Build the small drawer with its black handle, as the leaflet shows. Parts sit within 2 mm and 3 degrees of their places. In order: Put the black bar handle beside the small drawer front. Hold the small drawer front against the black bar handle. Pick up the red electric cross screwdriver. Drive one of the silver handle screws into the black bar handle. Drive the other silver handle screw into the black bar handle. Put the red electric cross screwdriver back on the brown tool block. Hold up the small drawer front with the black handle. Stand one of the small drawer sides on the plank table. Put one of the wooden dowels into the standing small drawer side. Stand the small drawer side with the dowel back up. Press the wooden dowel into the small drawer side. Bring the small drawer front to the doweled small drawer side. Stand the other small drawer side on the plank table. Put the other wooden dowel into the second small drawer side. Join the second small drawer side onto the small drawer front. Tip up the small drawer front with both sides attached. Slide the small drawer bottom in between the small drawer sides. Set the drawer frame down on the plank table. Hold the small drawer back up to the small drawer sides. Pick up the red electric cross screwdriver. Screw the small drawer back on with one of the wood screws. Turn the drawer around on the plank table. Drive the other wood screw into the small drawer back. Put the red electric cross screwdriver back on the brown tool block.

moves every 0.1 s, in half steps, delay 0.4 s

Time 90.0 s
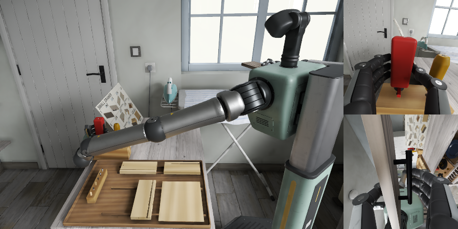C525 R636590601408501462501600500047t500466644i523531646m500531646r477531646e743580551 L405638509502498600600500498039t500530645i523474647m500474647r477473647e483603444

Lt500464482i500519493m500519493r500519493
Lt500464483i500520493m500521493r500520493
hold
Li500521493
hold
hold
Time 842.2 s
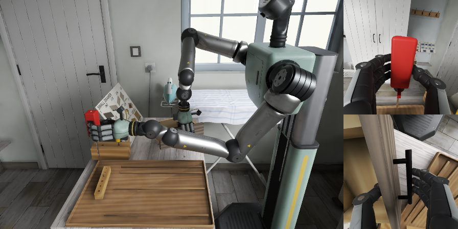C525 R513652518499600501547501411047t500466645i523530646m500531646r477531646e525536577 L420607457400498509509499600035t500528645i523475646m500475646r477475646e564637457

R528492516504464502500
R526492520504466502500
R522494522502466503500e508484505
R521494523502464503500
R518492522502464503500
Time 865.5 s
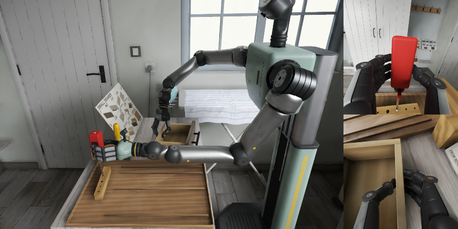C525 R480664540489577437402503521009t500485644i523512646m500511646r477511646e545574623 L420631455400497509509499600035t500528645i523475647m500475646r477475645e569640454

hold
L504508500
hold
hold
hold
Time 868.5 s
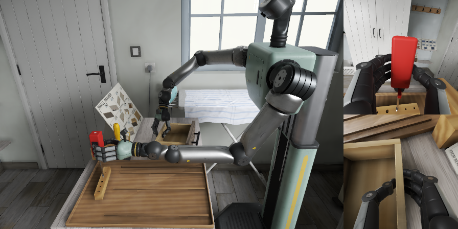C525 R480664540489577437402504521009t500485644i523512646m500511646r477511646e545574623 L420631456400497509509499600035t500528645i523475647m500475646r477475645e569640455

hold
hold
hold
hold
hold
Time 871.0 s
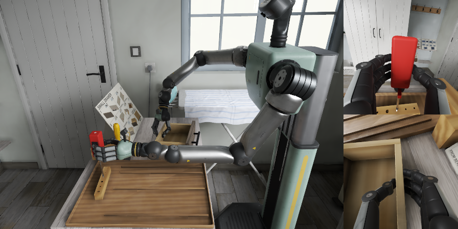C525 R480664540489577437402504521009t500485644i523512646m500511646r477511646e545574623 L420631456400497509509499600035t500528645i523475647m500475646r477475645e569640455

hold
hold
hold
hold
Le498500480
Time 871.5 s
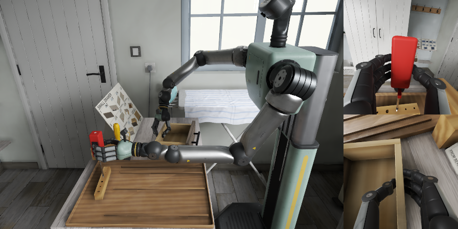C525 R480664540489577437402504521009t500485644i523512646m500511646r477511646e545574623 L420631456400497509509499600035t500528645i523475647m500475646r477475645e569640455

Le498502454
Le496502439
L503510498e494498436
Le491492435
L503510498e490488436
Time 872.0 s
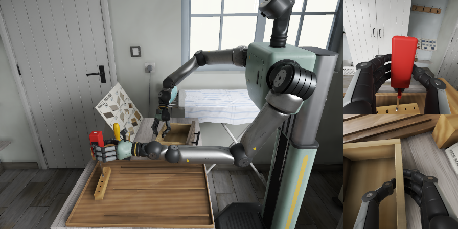C525 R480664540489576436402504521009t500485644i523512646m500511646r477511646e545574623 L420631456400497509509499600035t500528645i523475647m500475646r477475645e569640450

L503512498e488486437
Le486482441
L503512498e482478443
Le481476446
Le485480460
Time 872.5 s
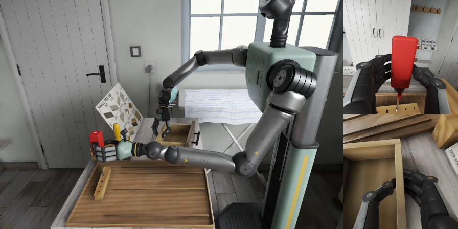C525 R480664540489577437402503521009t500485644i523512646m500511646r477511646e545574623 L420630456400497509509499600035t500528645i523475647m500475646r477475645e567639433

L503506498
L503498498
L504486500
Rt500531480i500481492 L503472501
L503458501
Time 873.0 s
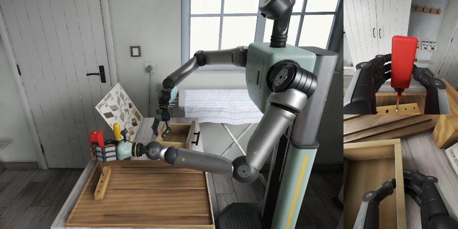C525 R480664540489577437402504521009t500485644i523512646m500511646r477511646e545574624 L420630456400497509509499600035t500528645i523475647m500475646r477475645e563634421

L503450498
L503442498e486486488
L508444498503500498500
L515456498510496494500
L526478496516492488500
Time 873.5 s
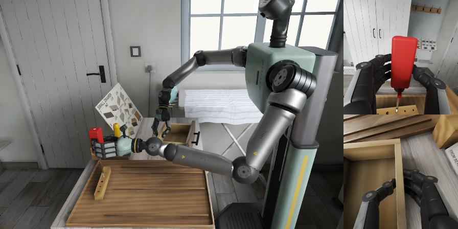C525 R480664540489577437402504521009t500485644i523512646m500511646r477511646e545574624 L420623456400498509509499600035t500528645i523475647m500475646r477475645e563633420

L537504496521488485500
L541518494526486482500
L539524495528486481500
L536522494528484481500
L537526496527484479500t500465485i500518494m500521493r500521493e513514525
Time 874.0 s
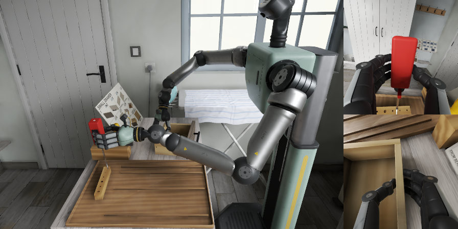C525 R480664540489577437402504521009t500485644i523512646m500511646r477511646e545574624 L425616455400505503502487599035t500528645i523475647m500475646r477475645e565634420

L537524496527484479500
L535526496526486482500
L532526495526486482500
L534528494527484479500
L534530494527484479500
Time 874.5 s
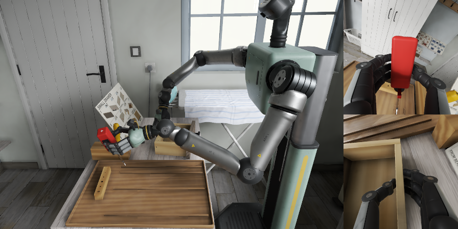C525 R480664540489577436402504521009t500485644i523512646m500511646r477511646e545574624 L435624453404525493484463591035t500528645i523475647m500475646r477475646e570639426

L533530497528486481500
L532532495528486481500e507506526
L532534495527486479500
L531534493527484479500
L529534494525484480500
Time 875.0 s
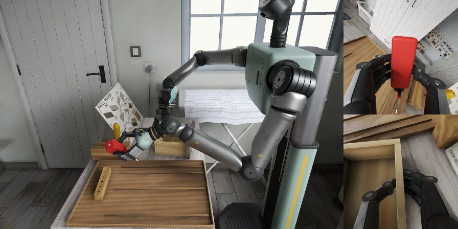C525 R480664540489577436402504521009t500485644i523512646m500511646r477511646e545574624 L443632452410543489465447577035t500528645i523475647m500475646r477475646e574642433

L530536496527486479500
L531538493528486481500
L531538493528484481500
L529538494527484479500
L529538494525486480500
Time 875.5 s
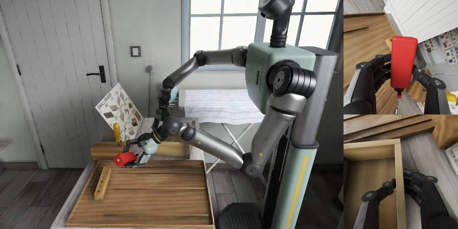C525 R480664540489577437402504521009t500485644i523512646m500511646r477511646e545574624 L452644451424564492442438553035t500528645i523475647m500475646r477475646e577644444

L528538492525486480500
L527536498524488481500
L521530508520490486500
L520522521512494493500
L517516532505496497500
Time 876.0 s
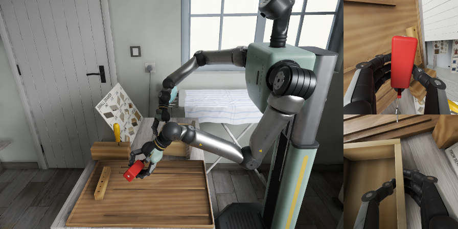C525 R480664540489577436402504521009t500485644i523512646m500511646r477511646e545574624 L460657449438578501425440527035t500528645i523475647m500475646r477475646e579644456

L512508535
L508504525
L507502515
L504500507
hold
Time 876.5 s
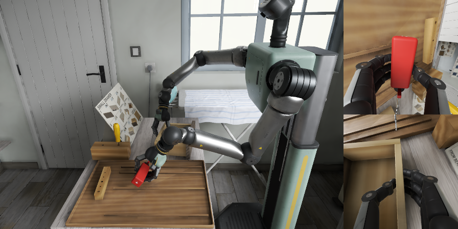C525 R480664540489577436402503521009t500485644i523512646m500511646r477511646e545574624 L465663456443582506420443517035t500528645i523475647m500475646r477475646e581644460

hold
hold
L503498510
L505502520
L506506525498498501500e501502486
L504506523e500502484
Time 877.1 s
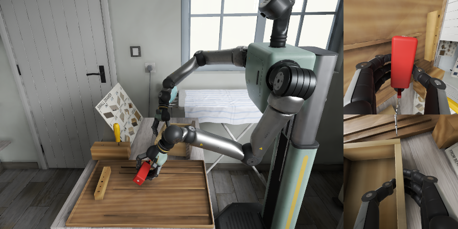C525 R480664540489577436402503521009t500485644i523512646m500511646r477511646e545574624 L465664458443582506420443517035t500528645i523475647m500475646r477475646e582644460

L503502512
hold
hold
hold
L508494502
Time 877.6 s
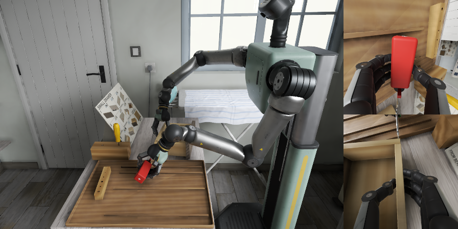C525 R480664540489577436402503521008t500485644i523512646m500511646r477511646e545574624 L465666464443582505420443517035t500528645i523475647m500475646r477475646e583645458

L511492507
L510494508
L507496508
L506496506
L504496507
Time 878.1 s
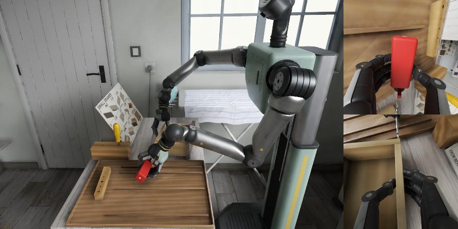C525 R480664540489577436402504521009t500485644i523512646m500511646r477511646e545574624 L466665465443582505420443517035t500528645i523475647m500475646r477475646e583645457

L505496509
L504496507
hold
hold
hold
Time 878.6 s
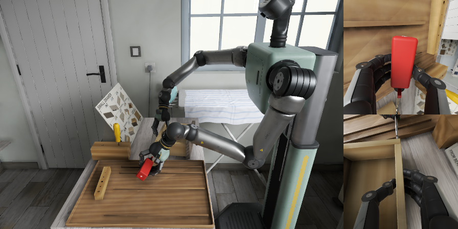C525 R480664540489577436402504521008t500485644i523512646m500511646r477511646e545574624 L467665467443582505420443517035t500528645i523475647m500475646r477475646e583645456

R503498498 L505498504
R503500498 L505498509
R502500496 L504498507
R502502496 L503496505
R501502495 L504496507
R503504493e489496490 L503498505
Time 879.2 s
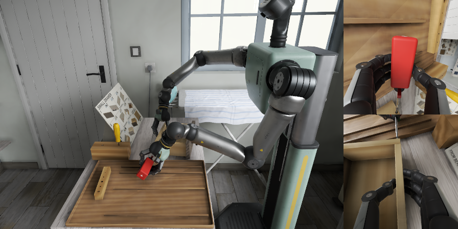C525 R480665540489576436402503521008t500485644i523512646m500511646r477511646e545574624 L467666469443582505420443517035t500528645i523475647m500475646r477475646e583645456

R502504492e492498491 L502498503
R501504490 L503496505
R502506487 L504496507
R501506486
L505498509
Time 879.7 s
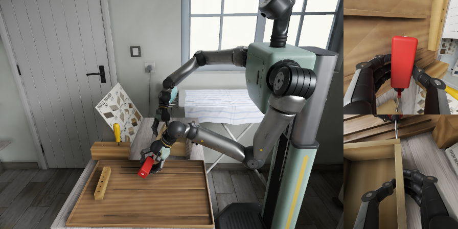C525 R479665540489576436402503521008t500485643i523512646m500511646r477511646e544574623 L468666471443582505420443517035t500528645i523475647m500475646r477475646e583645456

L503498510
hold
Rt500531482 L503496510
hold
L504496511
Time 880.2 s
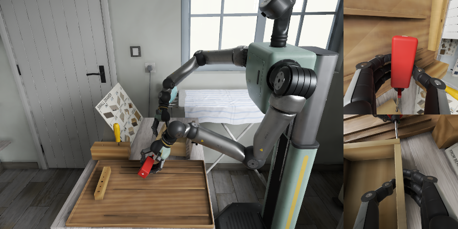C525 R479665540489577437402503521008t500485643i523511646m500511646r477511646e544574623 L468666471443582504420443516035t500528645i523475646m500475646r477475646e583645455

hold
L504496511
hold
L504496511
R501506483
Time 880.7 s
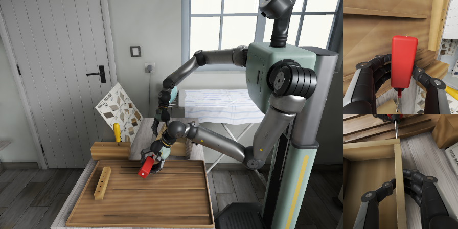C525 R479665540489577437402503521008t500485643i523511646m500511646r477511646e544574623 L468666471443582504420443516035t500528645i523475646m500475646r477475646e583645455

L505496513
hold
hold
L504496514
hold
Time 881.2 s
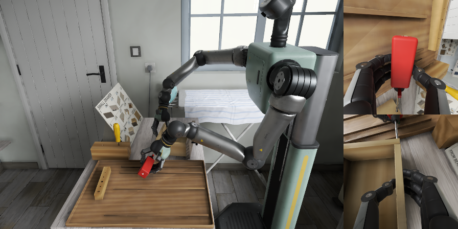C525 R479665540489577437402503521008t500485643i523511646m500511646r477511646e544574623 L468666471443582504420443516035t500528645i523475646m500475646r477475646e583645454

L505496513
hold
L505496513
hold
hold
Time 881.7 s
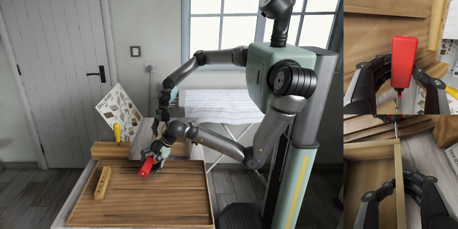C525 R479665540489577437402503521008t500485643i523511646m500511646r477511646e544574623 L468666472443582504419443516035t500528645i523475646m500475646r477475646e582645454

hold
hold
hold
hold
hold
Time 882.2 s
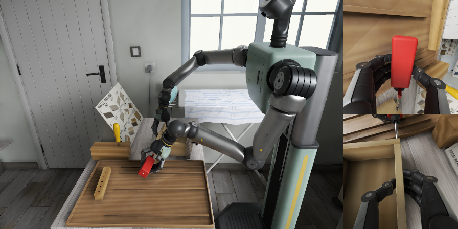C525 R479665540489577437402503521008t500485643i523511646m500511646r477511646e544574623 L468666472443582504419443516035t500528645i523475646m500475646r477475646e582645454

hold
hold
hold
hold
hold
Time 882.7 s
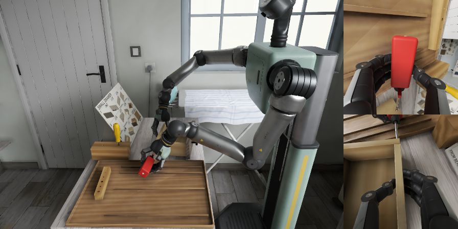C525 R479665540489577437402503521008t500485643i523511646m500511646r477511646e544574623 L468666472443582504419443516035t500528645i523475646m500475646r477475646e582645454

hold
hold
hold
hold
hold
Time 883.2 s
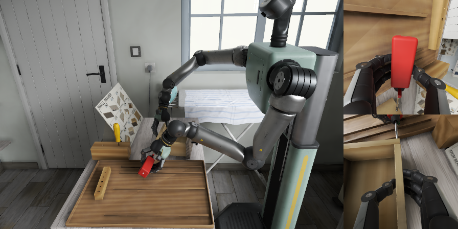C525 R479665540489577437402503521008t500485643i523511646m500511646r477511646e544574623 L468666472443582504419443516035t500528645i523475646m500475646r477475646e582645454

hold
hold
hold
hold
hold
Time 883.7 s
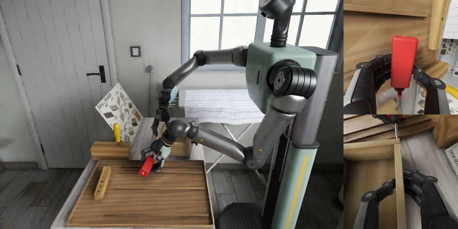C525 R479665540489577437402503521008t500485643i523511646m500511646r477511646e544574623 L468666472443582504419443516035t500528645i523475646m500475646r477475646e582645454

hold
hold
hold
hold
hold
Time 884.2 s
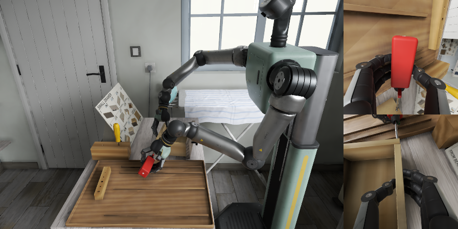C525 R479665540489577437402503521008t500485643i523511646m500511646r477511646e544574623 L468666472443582504419443516035t500528645i523475646m500475646r477475646e582645454

hold
hold
hold
hold
hold
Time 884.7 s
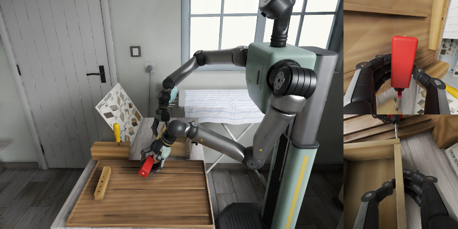C525 R479665539489577437402503521008t500485643i523511646m500511646r477511646e544574623 L468666472443582504419443516035t500528645i523475646m500475646r477475646e582645454

hold
hold
hold
hold
hold
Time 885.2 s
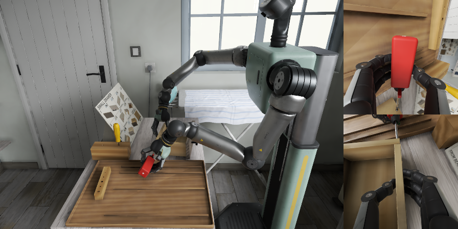C525 R479665539489577437402503521008t500485643i523511646m500511646r477511646e544574623 L468666472443582504419443516035t500528645i523475646m500475646r477475646e582645454

hold
hold
hold
hold
hold
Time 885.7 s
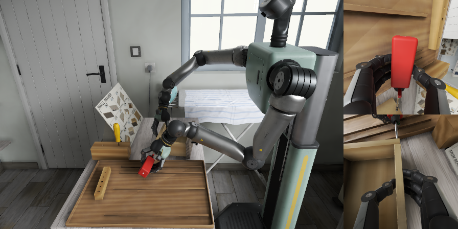C525 R479665539489577437402503521008t500485643i523511646m500511646r477511646e544574623 L468666472443582504419443516035t500528645i523475646m500475646r477475646e582645454

hold
hold
hold
hold
hold
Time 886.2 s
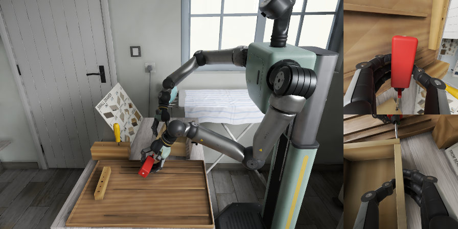C525 R479665539489577437402503521008t500485643i523511646m500511646r477511646e544574623 L468666472443582504419443516035t500528645i523475646m500475646r477475646e582645454

hold
hold
hold
hold
hold
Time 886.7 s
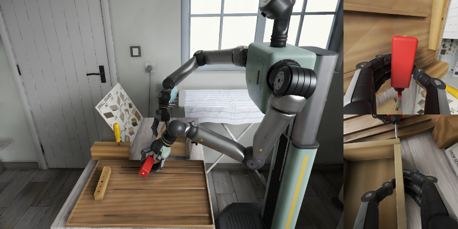C525 R479665539489577437402503521008t500485643i523511646m500511646r477511646e544574623 L468666472443582504419443516035t500528645i523475646m500475646r477475646e582645454

hold
hold
hold
hold
hold
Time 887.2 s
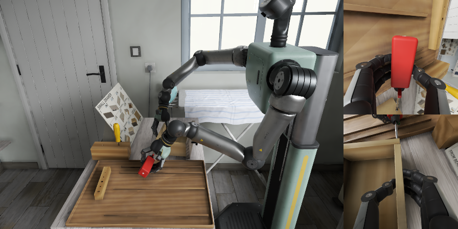C525 R479665539489577437402503521008t500485643i523511646m500511646r477511646e544574623 L468666472443582504419443516035t500528645i523475646m500475646r477475646e582645454

L504496511
hold
L505496513
hold
R501506483 L507496515
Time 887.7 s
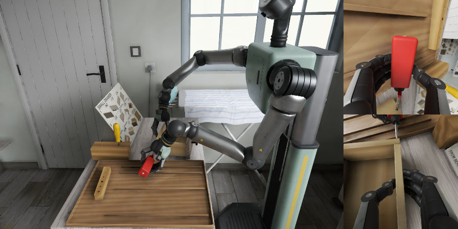C525 R479665539489577437402503521008t500485643i523511646m500511646r477511646e544574623 L468666472443582504419443516035t500528645i523475646m500475646r477475646e582645454

hold
Lt500463482m500519494r500520494
L505496516
hold
hold
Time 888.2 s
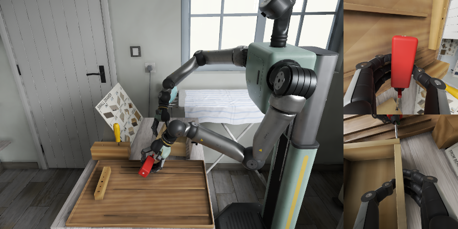C525 R479665539489577437402503521008t500485643i523511646m500511646r477511646e544574623 L468666472443582504419443516035t500528645i523475646m500475646r477475646e582645454

L506496517
hold
L506498517
hold
hold
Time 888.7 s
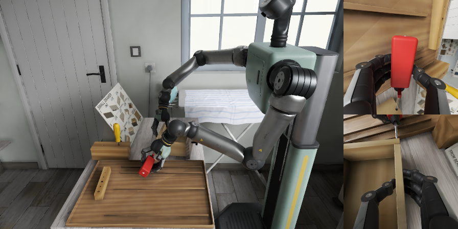C525 R479665539489577437402503521008t500485643i523511646m500511646r477511646e544574623 L468665472443582504419443516035t500528645i523475646m500475646r477475646e582645453

L507496519
hold
R500506481
L507496519
hold
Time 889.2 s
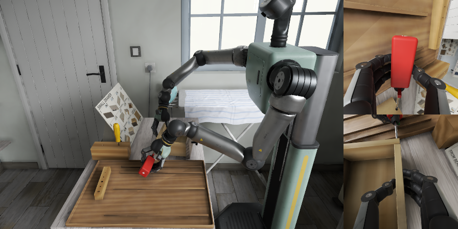C525 R479665539489577437402503521008t500485643i523511646m500511646r477511646e544574623 L468665473443582504419443516035t500528645i523475646m500475646r477475646e582645453

L505498520
hold
hold
L508496521
hold
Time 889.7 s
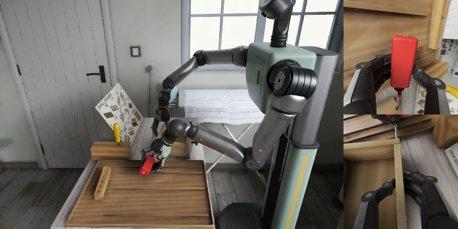C525 R479665539489577437402503521008t500485643i523511646m500511646r477511646e544574623 L468665473443582503419443516035t500528645i523475646m500475646r477475646e582645453

hold
L506496522
hold
L506498522
hold
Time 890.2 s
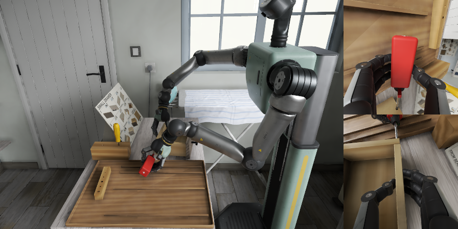C525 R479665539489577437402503521008t500485643i523511646m500511646r477511646e544574623 L468665473443582503419443516035t500528645i523475646m500475646r477475646e581645453

hold
L509496523
R499506479
L507496524
hold
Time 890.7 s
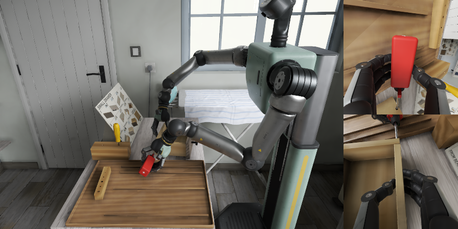C525 R479665539489577437402503521008t500485643i523511646m500511646r477511646e544574623 L468665474443582503419443516035t500528645i523475646m500475646r477475646e581645453

hold
hold
hold
hold
hold
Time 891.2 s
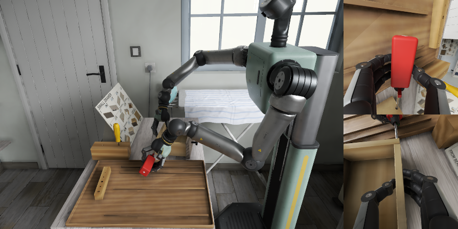C525 R479665539489577437402503521008t500485643i523511646m500511646r477511646e544574623 L469665474443582503419443516035t500528645i523475646m500475646r477475646e581645452

hold
L505498520501504502500
hold
hold
L507496519
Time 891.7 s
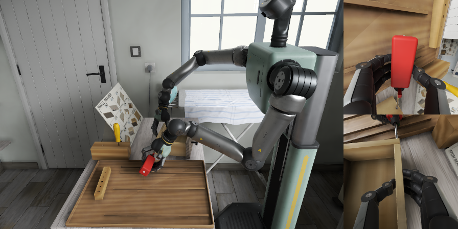C525 R479665539489577437402503521008t500485643i523511646m500511646r477511646e544574623 L469665474443582503419443516035t500528645i523475646m500475646r477475646e581645453

hold
hold
hold
hold
hold
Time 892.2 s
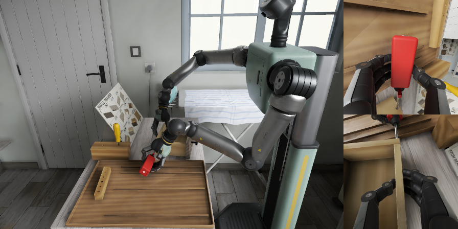C525 R479665539489577437402503521008t500485643i523511646m500511646r477511646e544574622 L469665474443582503419444516035t500528645i523475646m500475646r477475646e581645452

hold
hold
hold
hold
hold
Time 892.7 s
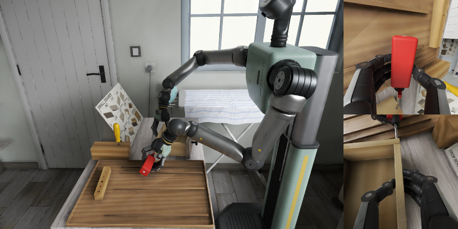C525 R479665539489577437402503521008t500485643i523511646m500511646r477511646e544574622 L469665475443582503419444516035t500528645i523475646m500475646r477475646e581645452

hold
hold
hold
hold
hold
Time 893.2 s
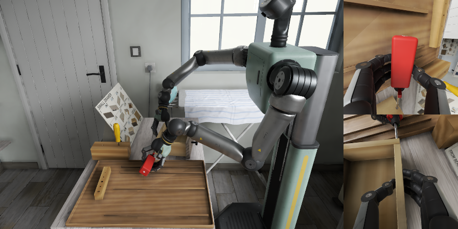C525 R479665539489577437402503521008t500485643i523511646m500511646r477511646e544574622 L469665475443582503419444516035t500528645i523475646m500475646r477475646e581645452

hold
hold
hold
hold
hold
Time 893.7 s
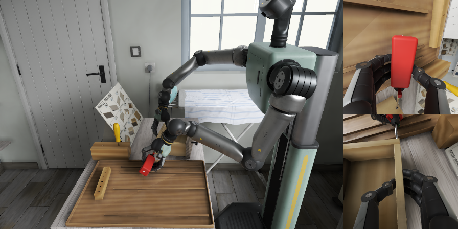C525 R479665539489577437402503521008t500485643i523511646m500511646r477511646e544574622 L469665475443582503419444516035t500528645i523475646m500475646r477475646e581645452

hold
hold
hold
hold
hold
